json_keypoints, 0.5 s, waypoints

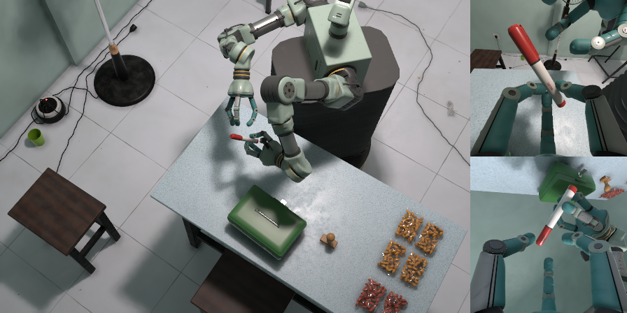R 447 259 1000, 22 86 -47, -65 49 59, 50, tips 0 -33 146, 28 17 147, -28 17 147. L 417 306 921, 52 -75 -40, -49 -65 58, 13, tips 0 21 147, 10 -8 144, -7 -7 144. Camera 627 1182 2678, -7 -43 -90, -98 20 -2
{"right": {"points": [421.1, 156.2, 1055.8, 469.9, 241.9, 979.2, 424.7, 275.9, 1020.1], "thumb": [0.0, -33.0, 146.2], "index": [28.4, 16.5, 146.6], "middle": [-28.4, 16.5, 146.6]}, "left": {"points": [354.7, 396.6, 969.1, 409.2, 295.8, 930.1, 425.2, 317.1, 911.2], "thumb": [0.0, 20.6, 146.7], "index": [9.7, -7.5, 143.8], "middle": [-6.8, -7.5, 144.0]}}

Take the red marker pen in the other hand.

{"right": {"points": [429.3, 195.2, 1030.7, 477.3, 282.8, 956.8, 436.7, 314.1, 995.7], "thumb": [0.0, -30.0, 146.2], "index": [24.4, 14.5, 146.6], "middle": [-24.4, 14.5, 146.6]}, "left": {"points": [354.7, 396.7, 969.3, 412.2, 299.9, 926.7, 422.3, 313.1, 914.9], "thumb": [0.0, 11.0, 142.8], "index": [6.2, -3.3, 141.5], "middle": [-1.9, -0.7, 140.2]}}
